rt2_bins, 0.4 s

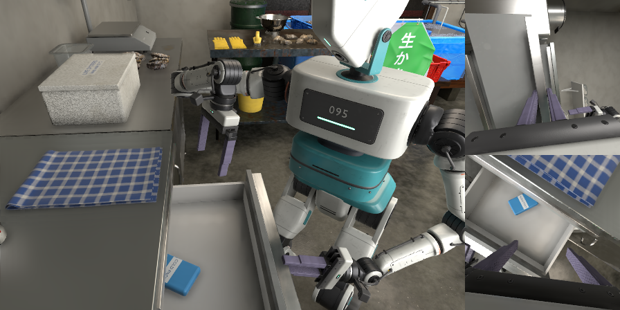R 320 -279 265, 17 -9 -98, -36 -93 3, 128. L 377 27 95, 69 -68 27, -19 19 96, 24. Camera 847 216 780, -64 -51 -57, -63 78 2

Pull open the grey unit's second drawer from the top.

0 169 186 102 125 110 95 0 128 128 128 128 128 128 255
